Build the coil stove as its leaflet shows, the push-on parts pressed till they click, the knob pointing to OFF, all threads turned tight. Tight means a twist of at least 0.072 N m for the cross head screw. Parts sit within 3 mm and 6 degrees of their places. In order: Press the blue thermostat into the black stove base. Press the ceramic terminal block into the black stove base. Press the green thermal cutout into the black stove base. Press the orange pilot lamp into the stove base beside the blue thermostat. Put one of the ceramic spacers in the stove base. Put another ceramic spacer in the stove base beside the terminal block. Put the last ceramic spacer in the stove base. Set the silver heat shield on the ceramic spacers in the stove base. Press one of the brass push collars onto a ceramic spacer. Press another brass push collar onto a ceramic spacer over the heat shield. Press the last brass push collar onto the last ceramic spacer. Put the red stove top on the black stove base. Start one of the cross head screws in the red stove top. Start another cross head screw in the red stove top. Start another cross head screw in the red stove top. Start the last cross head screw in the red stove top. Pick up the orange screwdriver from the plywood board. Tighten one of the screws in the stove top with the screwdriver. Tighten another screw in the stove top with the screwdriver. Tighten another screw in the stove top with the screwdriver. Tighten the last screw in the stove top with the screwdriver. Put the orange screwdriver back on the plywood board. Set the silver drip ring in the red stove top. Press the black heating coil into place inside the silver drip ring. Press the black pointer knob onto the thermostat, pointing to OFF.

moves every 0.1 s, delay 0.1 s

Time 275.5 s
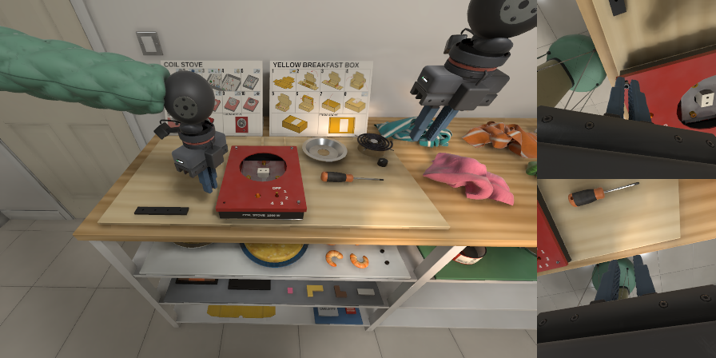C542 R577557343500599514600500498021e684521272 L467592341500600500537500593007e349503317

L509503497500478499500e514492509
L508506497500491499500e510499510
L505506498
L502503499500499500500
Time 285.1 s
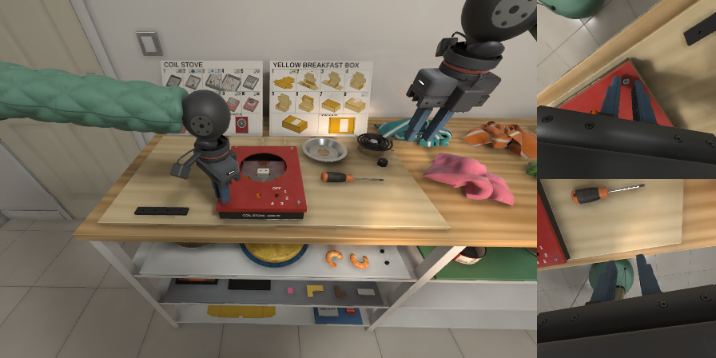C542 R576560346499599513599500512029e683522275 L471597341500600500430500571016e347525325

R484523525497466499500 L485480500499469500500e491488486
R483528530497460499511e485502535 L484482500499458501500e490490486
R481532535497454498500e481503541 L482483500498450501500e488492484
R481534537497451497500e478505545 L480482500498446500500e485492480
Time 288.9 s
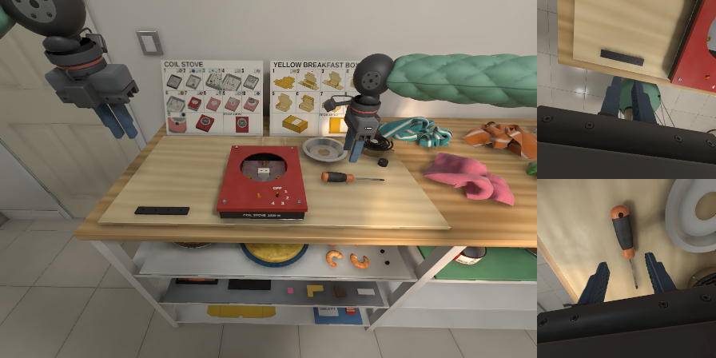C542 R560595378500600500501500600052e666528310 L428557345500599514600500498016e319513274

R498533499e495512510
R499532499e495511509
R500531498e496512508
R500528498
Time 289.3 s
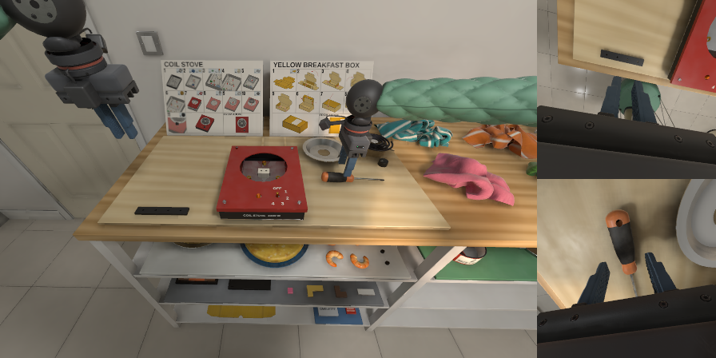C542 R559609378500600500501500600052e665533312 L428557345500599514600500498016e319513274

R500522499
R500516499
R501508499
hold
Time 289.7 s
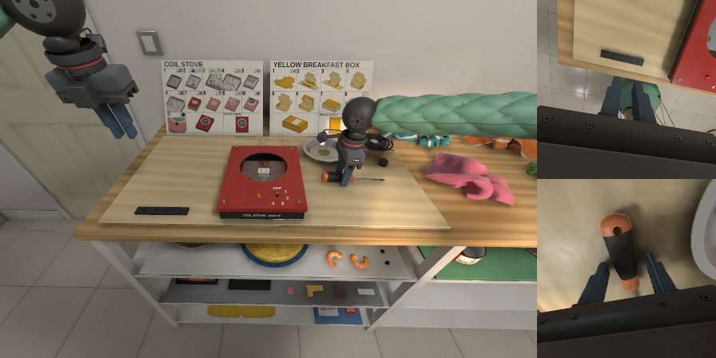C542 R559617378500600500501500600052e665537313 L428557345500599514600500498016e319513274

hold
R500498499500501500460
R500498499500501500460
R500499499500500500460
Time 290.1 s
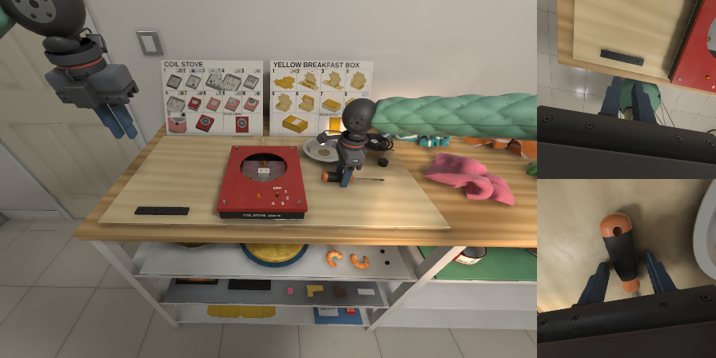C542 R559616378500600500502500600037e665537314 L428557345500599514600500498016e319513274

R501499499500499500463
hold
hold
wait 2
R501491499 L507498502502504500503
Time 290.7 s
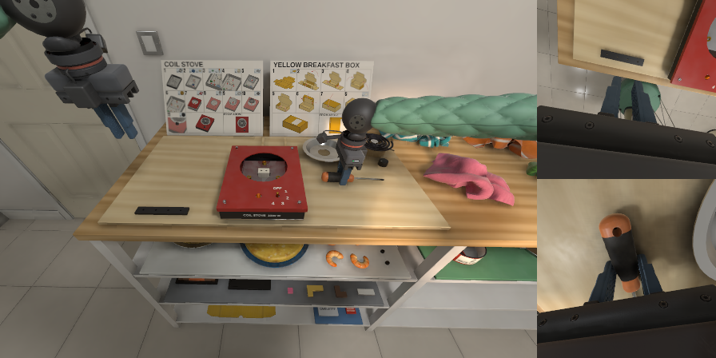C542 R559616378500600500501500600031e665537314 L428557345500599514600500498016e319513274

R501480499 L514497505503509500508
R500466499e497486500 L525495509506516499500
R500456499e498481498 L535493514509522498509
R501449499e497481498 L546492518511529497500e518485528
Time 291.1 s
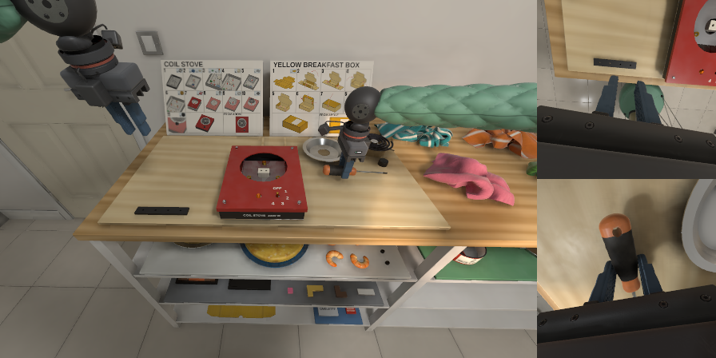C542 R559605378500600500501500600031e665531312 L437556349505598521597500477033e322510279

R500448499e497483498 L554492520512534495509e520487532
R493451498500500503500e496485500 L557492521512535493500e520494534
R482455496500500507500e495488501 L558491521511536492509e518499535
R463463493501500517500e498499502 L560491520510537490500e520505538
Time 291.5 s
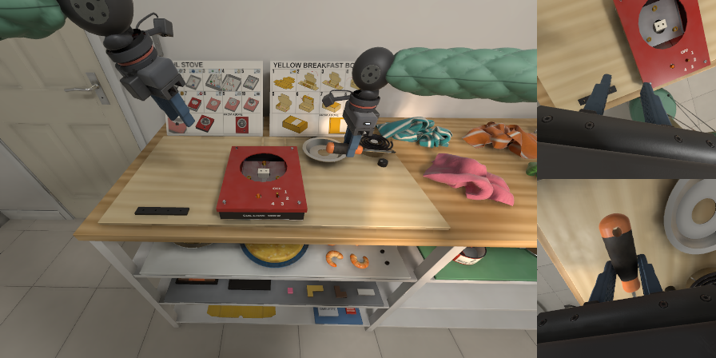C542 R556584378495600500501500600031e665524310 L460553359526592529574500433051e330506292

R446471491501500527500e500511504 L560490519509537488500e521510540
R438476489500500532500e501519506 L560490518508537487500e522516543
R436478488500500532500e500523508 L558490517506537487500e524521546
R439480488500501531500e498524510 L551492514504532487500e526524545
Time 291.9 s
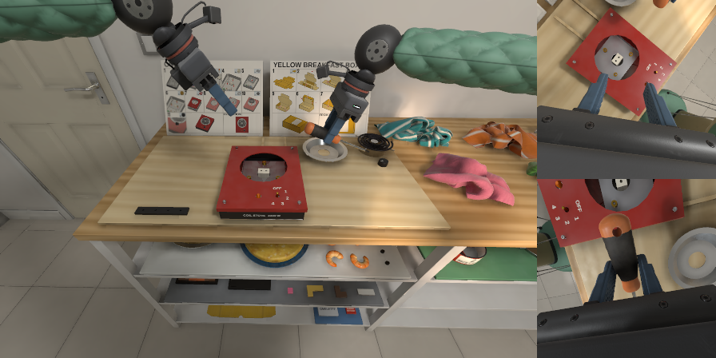C542 R532574374457590501501500600031e665529311 L484549366553583516530500404051e339510308

R446481490501501528500e497524510 L541493511502526489500e522524539
R459483491501500522500e497520510 L529493507501519492500e519520531
R471488492501500515500 L519495504501513494500e515516523
R485493495500500508500 L509496501500507496500
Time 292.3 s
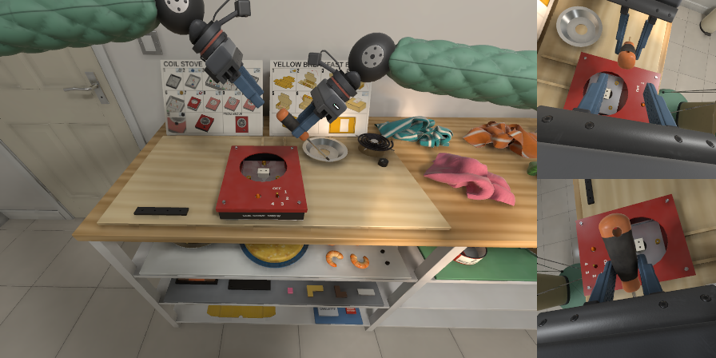C542 R514568370431572501502500600031e664536313 L498548370565576500500500400051e346517319

L503498498
R499499499
hold
hold
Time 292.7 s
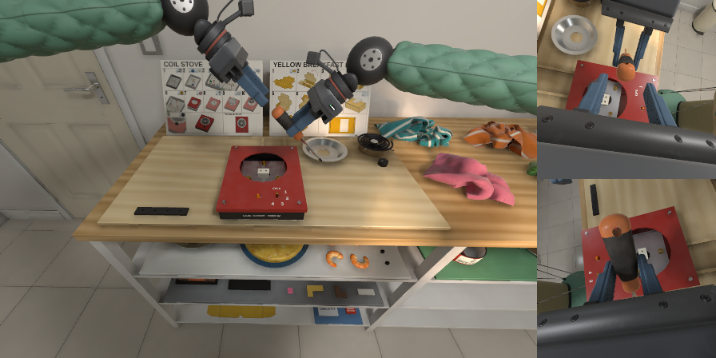C542 R513567370429571501502500600031e664537314 L499547370567575498498500400051e347518321

hold
R499499499 L498499500
R498499499
hold
hold
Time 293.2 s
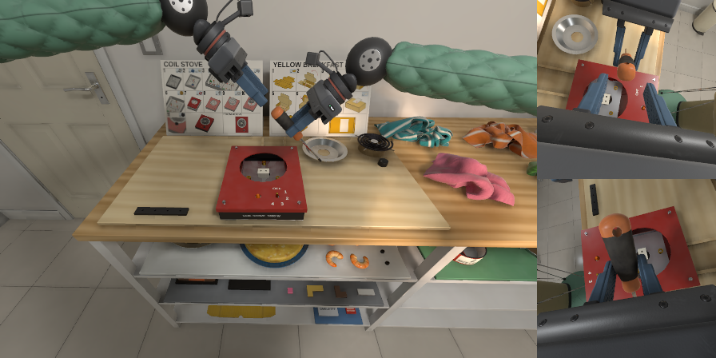C542 R512568370429571501502500600031e664537314 L498547370567575498498499400051e347518321

hold
L505505499
L511512499
L517519499
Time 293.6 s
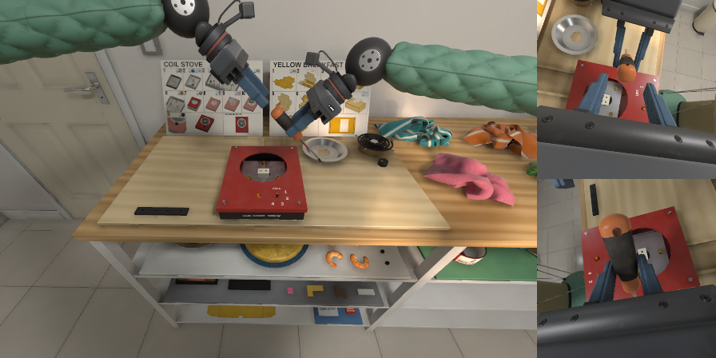C542 R512568370429571501502500600031e664537314 L500550371567575498498500400051e348519322

L520522499e515504516
L521523498
L520521497
L515517498
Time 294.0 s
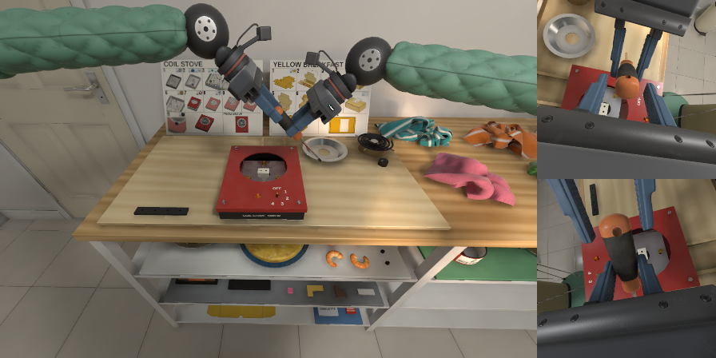C542 R512568370429571501502500600031e664537314 L509560370566575498498499400051e354520328

L511511499
L506506499
hold
hold
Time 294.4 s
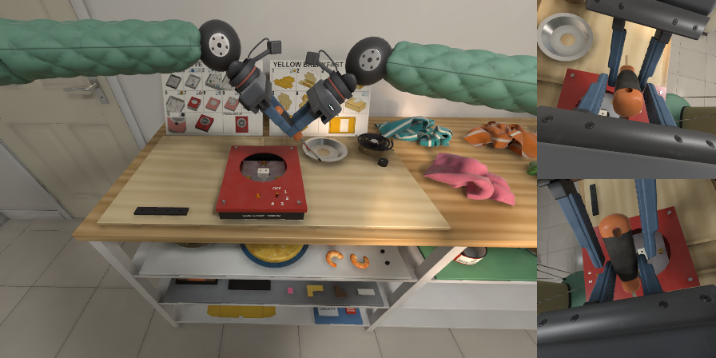C542 R512568370429571501502500600031e664537314 L512563370566575498498499400051e356521330

L499498498501500500460
L499498498501500500460
L499499499500500500460
L499499499500500500460
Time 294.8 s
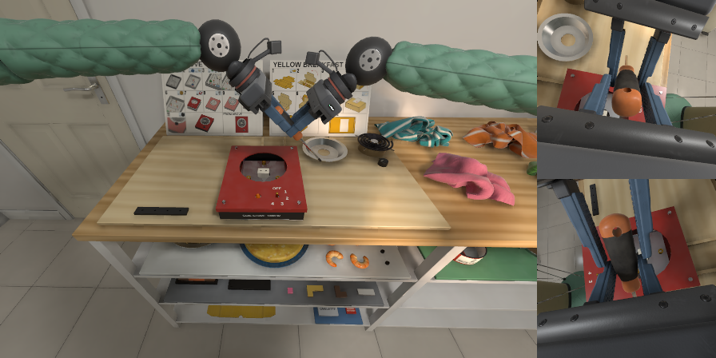C542 R512568370429571501502500600031e664537314 L512563370566575499498500400033e356521330

L499499499500500500490
L499498499500500500490
L499498499500500500490
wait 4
R499499498500500500519
hold
hold
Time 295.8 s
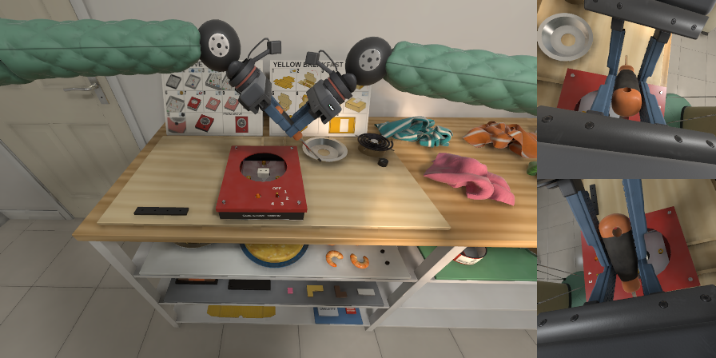C542 R512568370429571501502500600035e664537314 L512563370566575499498500400032e356521330

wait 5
R499498499
hold
hold
hold
R506492498
